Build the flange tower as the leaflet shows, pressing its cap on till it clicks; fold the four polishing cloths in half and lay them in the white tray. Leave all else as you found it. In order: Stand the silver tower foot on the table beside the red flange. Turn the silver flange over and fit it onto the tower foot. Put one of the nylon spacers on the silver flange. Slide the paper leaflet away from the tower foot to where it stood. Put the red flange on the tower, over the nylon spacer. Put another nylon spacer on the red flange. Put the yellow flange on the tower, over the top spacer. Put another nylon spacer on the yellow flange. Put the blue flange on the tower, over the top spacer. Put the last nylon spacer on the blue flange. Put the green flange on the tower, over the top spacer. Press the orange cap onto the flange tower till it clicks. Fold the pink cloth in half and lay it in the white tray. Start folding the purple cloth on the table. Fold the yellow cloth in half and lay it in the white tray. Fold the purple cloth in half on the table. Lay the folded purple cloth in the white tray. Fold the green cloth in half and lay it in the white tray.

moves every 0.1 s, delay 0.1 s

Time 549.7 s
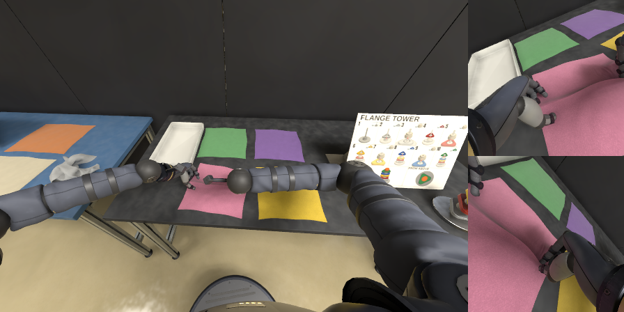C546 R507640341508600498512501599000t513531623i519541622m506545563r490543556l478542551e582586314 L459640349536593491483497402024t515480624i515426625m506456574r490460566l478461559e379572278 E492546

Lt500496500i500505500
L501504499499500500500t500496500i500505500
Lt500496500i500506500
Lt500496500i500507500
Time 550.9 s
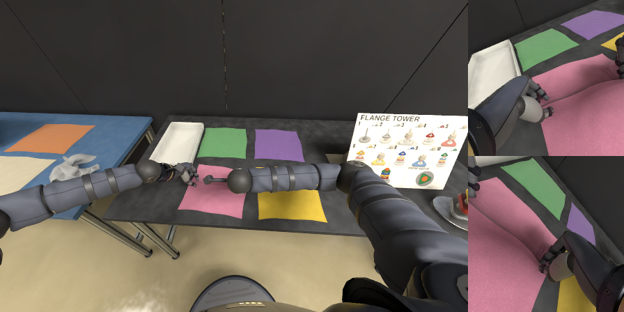C546 R507640341508600498512501599000t513531623i519541622m506545563r490543556l478542551e582586314 L459639349536593491483497401005t515466624i516436626m506456574r490460566l478461559e379572278 E492546

Lt500496500i501509499
L500506498t500495500i501509499
Lt500495500i501509499
Lt500495500i501510498
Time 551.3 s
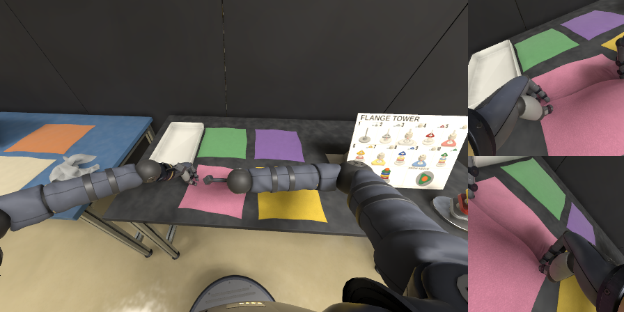C546 R507640341508600498512501599000t513531623i519541622m506545563r490543556l478542551e582586314 L459639349537593491483497401000t515461625i516439627m506456574r490460566l478461559e379572278 E492546

Lt500494500i501511498
Li501511498
Lt500495499
Lt501489496i503516495m500500499
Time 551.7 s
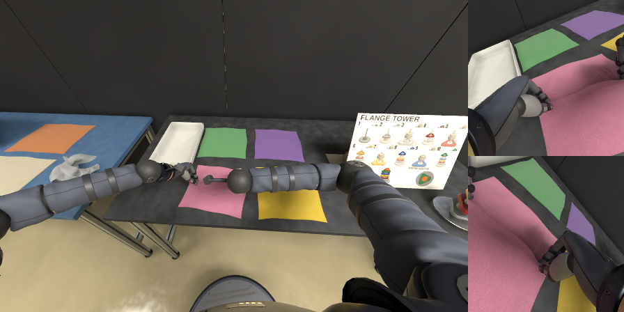C546 R507640341508600498512501599000t513531623i519541622m506545563r490543556l478542551e581586314 L459639349537593491483497401000t515458626i516442627m506456574r490460566l478461559e379572278 E492546

Lt502472489i505529487m500500497r500499498l501500498
L500505500t505458478i509541476r500500497
Lt505454475i509544472m500500497l501500497
Lm500500497r500500497
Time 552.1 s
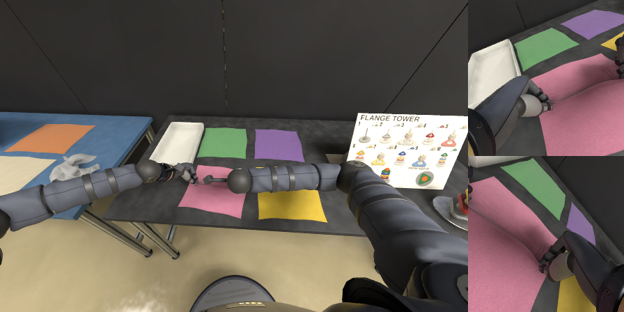C546 R507640341508600498512501599000t513531623i519541622m506545563r490543556l478542551e582586314 L459639349537593490483496402000t516458626i517445627m506456572r490460564l479461558e379572278 E492546

Lm500500497r500500497l501500497
L500505501i510545472m500500497
Ri507471478 Lm500500497r500500497l500500498
Lm500500497l500500498
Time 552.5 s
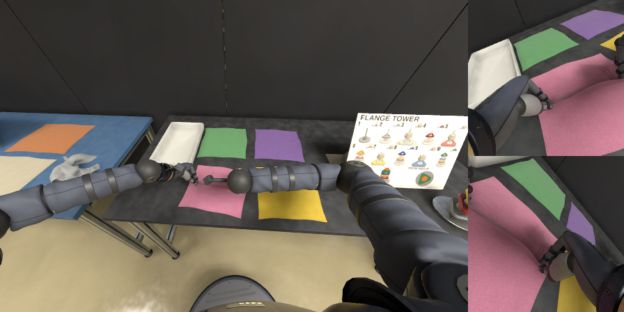C546 R507640341508600499512500599000t513531623i519541622m506545563r490543556l478542551e582586314 L459639349537593490483496402000t515457625i516444627m506456569r490460561l479461555e379572278 E492546

Lm500500497r500499497l500500498
Lm500500497l500499498
Lr500499498
R502502502 L500504501m500499498r500499498
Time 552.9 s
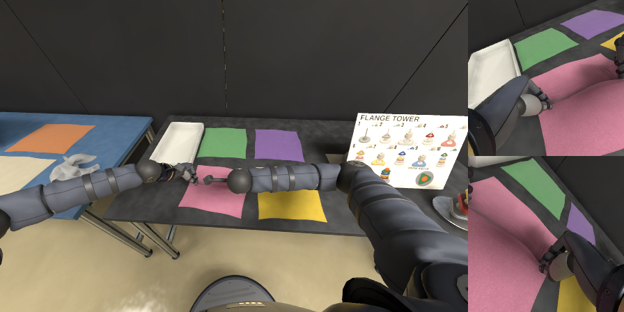C546 R507640341508600499512501599000t513531623i519541622m506545563r490543556l478542551e582586314 L459639349537593490483496402000t515457625i516444627m506456564r490459558l479460552e379572278 E492546

R502500502 L500502501l500499499
R502497502 L500498501r500499499
R501492501 L500493501r500499499l500499499
R500488500 L500489500t505460478i509543475
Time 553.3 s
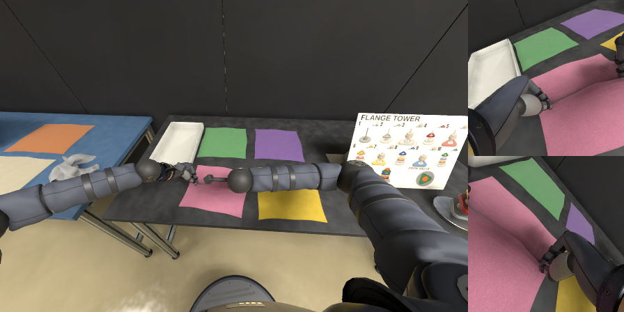C546 R508639341508600498512501599000t513531623i519541622m506545563r490543556l478542551e582586313 L459639348536593490483496402000t515457625i516444627m506455563r490458556l478459551e379572277 E492546

R500487499 L499487499t503467485i507536482m500499499r499499499l500499499
R500487499 L499486499t502475490i505528488m500499498r499499499
R500486500 L499485500t502477491i505526489m500500499
R500484501 L500485501
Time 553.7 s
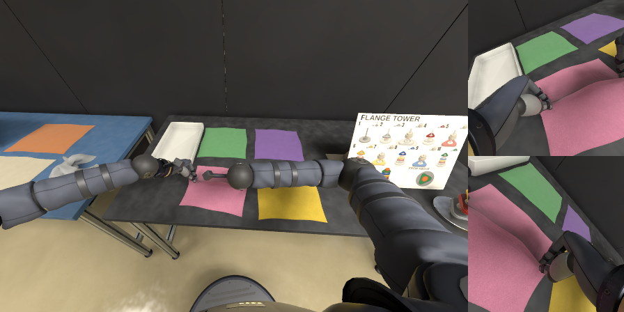C546 R508633341508600499512500599000t513531623i519541622m506545563r489543556l478542551e582584314 L459633348536593490483496402000t515457626i516444627m506454562r490457555l478458550e378569277 E492546

R500484500 L500484500
R500486500 L500486500m500500501
R500489500e500492503 L500489500l500500501
R501494500 L501494500
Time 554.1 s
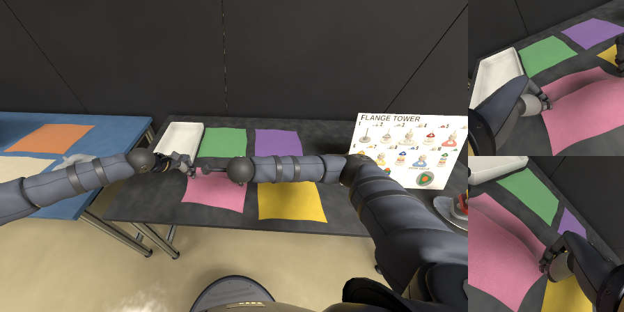C546 R508627341508600499512500599000t512531623i519541622m506545563r490543556l478542551e582582315 L459627348536593490483496402000t515457626i516444627m506455562r490457555l478458550e377567277 E492546

R501498500
Ll501500500
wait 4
L499500499
hold
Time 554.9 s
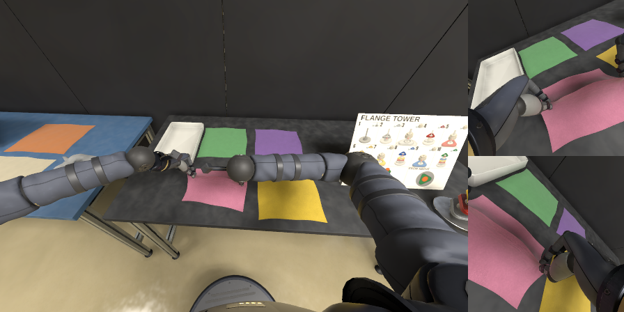C546 R508626341508600499512500599000t512531623i519541622m506545563r490543556l478542551e582580316 L459626348536593490483496402000t515457626i516444627m506455563r489457555l478458551e377566277 E492546

hold
L500499500
hold
hold
L500500500
hold
hold
hold
hold
hold
hold
hold
hold
hold
hold
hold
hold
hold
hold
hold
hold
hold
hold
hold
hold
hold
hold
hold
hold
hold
Ri507471478
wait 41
Ri507471478
hold
hold
hold
hold
hold
hold
R500499500 L500499500
R500495500 L500495500
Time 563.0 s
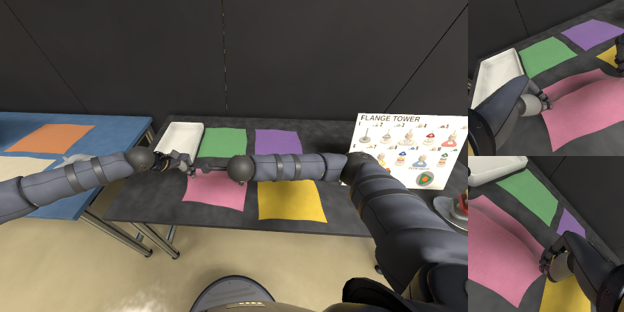C546 R508626341508600499512500599000t512531623i519541622m506545563r490543556l478542551e582580316 L459626348536593490483496402000t515457626i516444627m506455563r489457555l478458551e377566277 E492546

R501490501 L501490500
R501484502500499500500 L501484501500499500500
R502479503 L501478501e499489501
R502474503500499500500 L501473501500499500500e498484501
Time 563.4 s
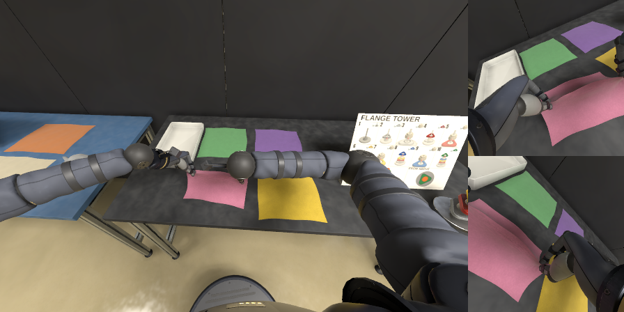C546 R508622341508600499511500599000t512531623i519541622m506545563r490543556l478542551e582578316 L459622348536593490484496401000t515457626i516444627m506455563r489457555l478458551e377565277 E492546

R502471504500498500500 L501471502500498501500
R503472506500497500500 L502472502500497500500
R505474509500497500500 L504475502500497500500
R507482513500495500500 L506483503500495500500
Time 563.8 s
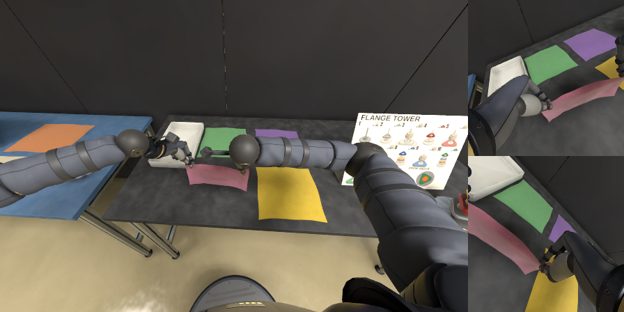C546 R509610343508600499508500600000t512531623i519541622m506545563r489543556l478542551e583572318 L460609349536593492486496401000t515457626i516444627m506455563r489457555l478458551e376558277 E492546

R510489519500492500500e516487496 L509488505500492500500
R512494523500490500500 L512494506500490500500
R514497525501490500500 L514497507501489500500
R514499526501489500500 L515499506501489500500
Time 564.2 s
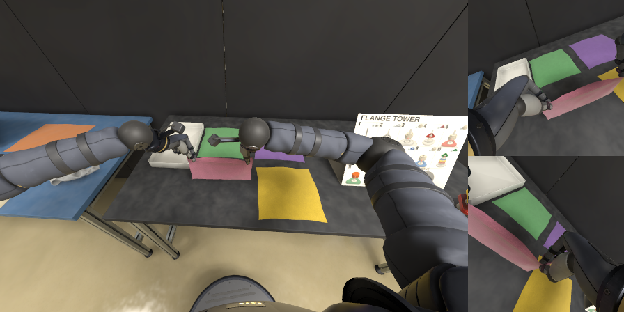C546 R513604351509600500497500600000t512531623i519541622m506545563r489543556l478542551e589568316 L463604351537593496498496400000t515457626i516444627m506455563r489457555l478458551e379557281 E492546

R513499526501489500500t508538482 L514499506501489500500
R513499526501489500500 L514499506501489501500
R512499526501489501500 L515499507501489501500
R513499526501489501500t511523488i503485488 L515499507501489500500
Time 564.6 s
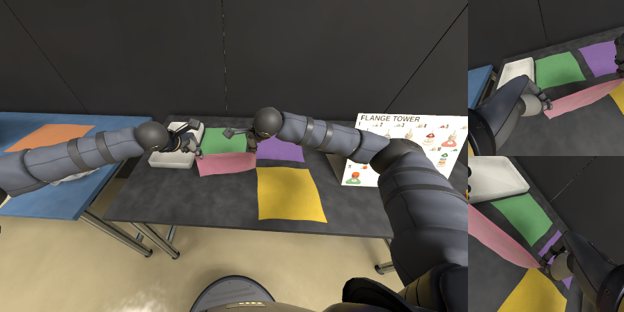C546 R518604362509600502481499598000t507545619i521529615m506545563r489543556l478542551e596566313 L470603354537593503514498401000t515457626i516444627m506455563r489457555l478458551e385558287 E492546

R512499525502488501500t509513494i502491493 L517499506501489500500
R511499525502489500500i502490492 L517499506501489500500e522497518
R508499520501491500500t508511495i503487489e504496498 L514499505500491500500e517498514
R504499510t507509496i503489491 L507499503e509498507
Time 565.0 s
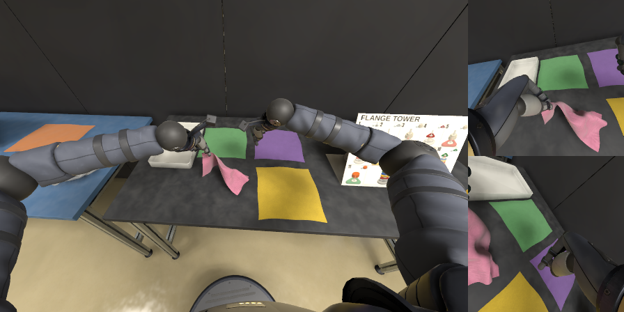C546 R524603374508600505464498593000t511557614i521528614m506545563r489543556l478542551e600566310 L477603357536593511531499405000t515457626i516444627m506455563r489457555l478458551e393558294 E492546

Rt506508496 Le503499502
Rt503475510i495524511m500498511r501497510l501497509
hold
Ri496523511r500498509
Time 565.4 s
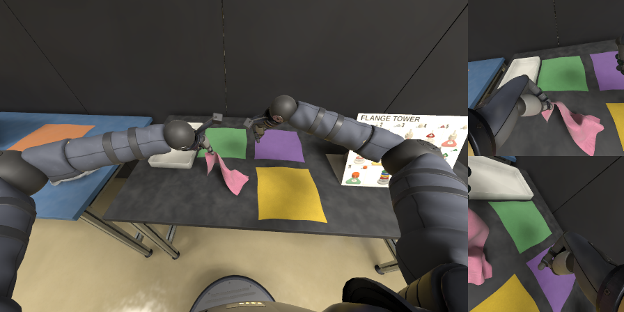C546 R525603376507600506461497592000t511554616i521528615m506544565r490542557l478541552e601565310 L479603358536593512534499406000t515457626i516444627m506455563r489457555l478458551e396558296 E492546

Rt504485505
Ri498516507
hold
Rt505494502
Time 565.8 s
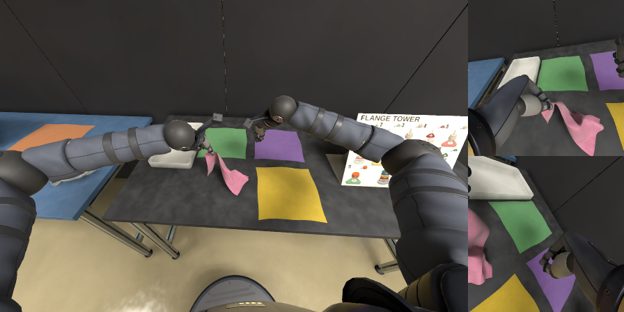C546 R525603376507600506461497592000t508541622i519541622m506543574r490540566l479539559e600565310 L479603358536593512534499406000t515457626i516444627m506455563r489457555l478458551e395558296 E492546

Rt505496502i500511504
Ri500511504
Rt505496502
Rt504496503i500510504
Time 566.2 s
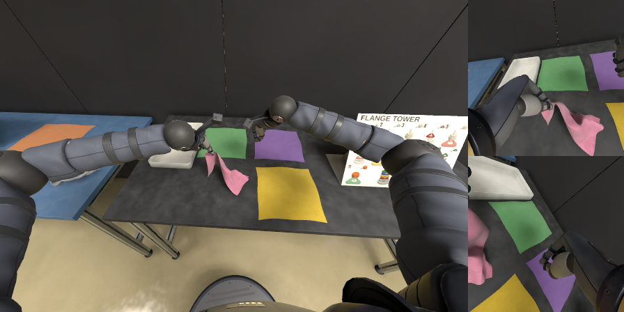C546 R525603376507600506461497592000t509542621i519543622m506543574r490540566l479539560e601565310 L479603358536593512534499406000t515457626i516444627m506455563r489457555l478458551e396558296 E492546

hold
Rt504496502
Rt502501500
Rt501503499i500497499
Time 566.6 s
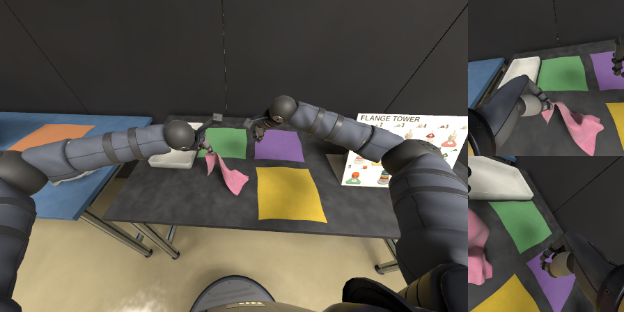C546 R525603376507600506461497592000t512539624i519552626m506543574r490540566l479539560e601565310 L479603358536593512534499406000t515457626i516444627m506455563r489457555l478458551e396558296 E492546

Rt503517493i503481491m500500498r500500498l500501498
Rt505530484i505468481m500500497r500500497l501500497
Ri508471482m500500497l501501497
R500500499t506523487i507477486m500500498r500500498
